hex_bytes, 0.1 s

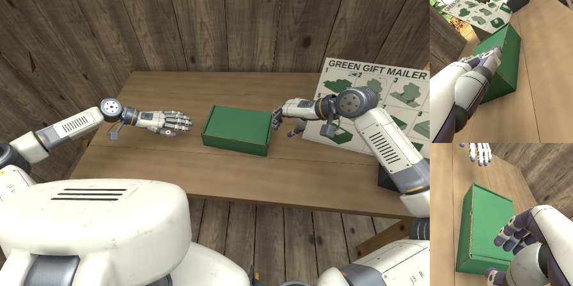R 161 559 458, -20 97 9, -78 -22 58, 31, tips 15 24 124, 21 69 125, 4 70 125, -13 70 122, -27 73 109. L -239 655 535, 34 94 1, -94 34 -1, 29, tips 55 -104 74, 27 -142 99, 4 -153 102, -18 -145 97, -40 -123 85. Base. Camera 1533, -8 80 60, 100 10 0

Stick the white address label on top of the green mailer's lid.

76C74C8157C279B8BCAC3800800800800800800800800800800800800800800800800800800800800800B27800800800800800800800800800800800800800800800800800800
